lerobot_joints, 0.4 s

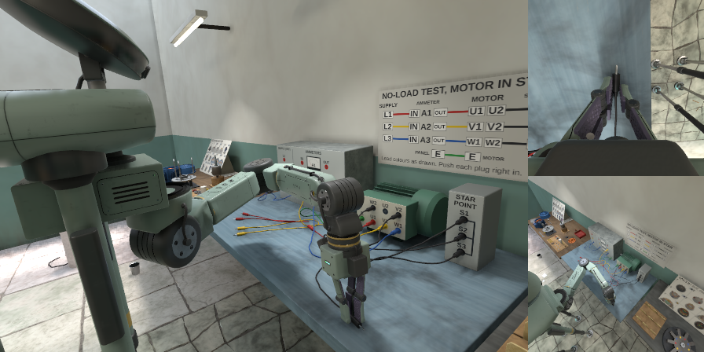R joints -30 97 81 129 -101 -86 -2, 520 -238 19, -1 -10 -100, -99 15 -1, 11. Torso joints 595. Base. Camera 142 -587 437, 49 84 -23, 85 -51 -8
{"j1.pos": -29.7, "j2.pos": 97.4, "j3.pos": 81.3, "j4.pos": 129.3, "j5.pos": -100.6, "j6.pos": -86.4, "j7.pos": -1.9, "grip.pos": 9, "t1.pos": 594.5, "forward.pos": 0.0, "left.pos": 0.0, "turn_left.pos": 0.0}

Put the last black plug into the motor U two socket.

{"j1.pos": -29.9, "j2.pos": 97.6, "j3.pos": 80.9, "j4.pos": 128.9, "j5.pos": -101.2, "j6.pos": -86.8, "j7.pos": -2.3, "grip.pos": 0, "t1.pos": 594.5, "forward.pos": -0.1, "left.pos": 0.0, "turn_left.pos": 0.0}
